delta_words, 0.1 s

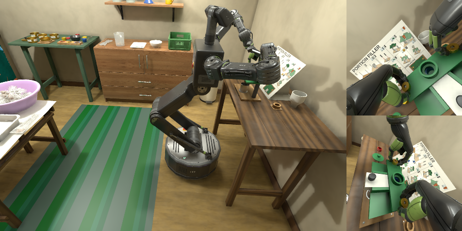R 588 494 1132, 1 100 1, 64 -1 77, 21, tips 16 30 124, 24 65 125, 7 66 125, -10 43 56, -22 42 51. L 597 493 1306, 1 100 1, -99 1 14, 19, tips 14 -31 124, 24 -66 125, 6 -63 125, -10 -43 56, -22 -42 51. Base. Camera 1476, 2 60 80, 100 -3 0

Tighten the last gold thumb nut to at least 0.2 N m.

R down 5 near 1 cw 23 tipleft 1 close 14t504509498i499498500m499493498r500500500l500500501 L right 1 down 3 cw 21 close 15t497492498i499505499m500503499r500501501l500500500 B500500500
